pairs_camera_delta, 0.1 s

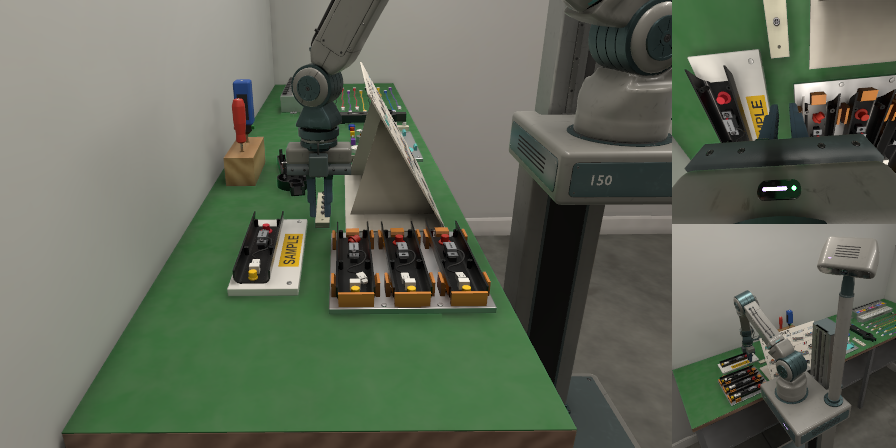R -28 -26 1000, 1 91 41, 100 0 -1, 15. Base. Camera 446, -1 -91 -40

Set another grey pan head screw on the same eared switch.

position x=-2 y=-22 z=+50 rotation rx=+0.0 ry=+0.0 rz=+0.1 grip=+1 | base forward=+0 left=+0 turn_left=+0.0
